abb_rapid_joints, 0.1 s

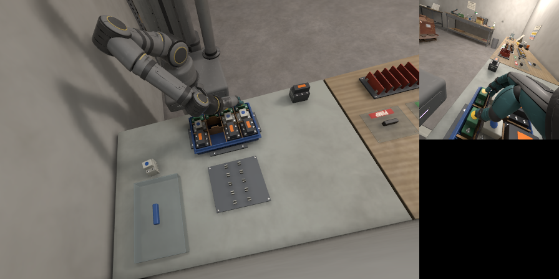R joints 56 42 72 129 8 46 -68, 277 172 107, -46 7 -89, 8 100 3, 40, tips 13 13 104, 17 66 105, 3 66 106. Torso joints 536. Base. Camera 781 102 773, -48 -6 -87, 19 97 -17
MoveAbsJ [56.0,42.0,72.4,129.3,8.1,46.5,-67.6], vmax, fine, tool0;
g_MoveTo 39.9;
Set_thumb [12.6,13.1,104.5];
Set_index [17.4,65.6,105.2];
Set_middle [3.3,65.6,105.5];
Set_torso [535.6];
Set_base [0.0,0.0,0.0];

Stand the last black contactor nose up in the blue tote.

MoveAbsJ [55.7,39.5,76.4,132.8,13.8,33.3,-62.4], vmax, fine, tool0;
g_MoveTo 41.2;
Set_thumb [12.7,12.2,104.5];
Set_index [17.3,66.3,105.4];
Set_middle [3.4,66.2,105.5];
Set_base [0.0,-0.1,0.0];
